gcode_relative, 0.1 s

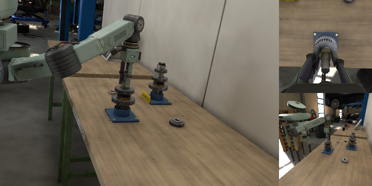R 689 -51 161, 0 0 -100, 17 -98 0, 34. Base. Camera 458 -1205 496, 24 92 -30, 97 -21 14

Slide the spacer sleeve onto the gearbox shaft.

G91 G1 X0.0 Y0.0 Z4.0 A0.0 B0.0 C0.0 S50.5
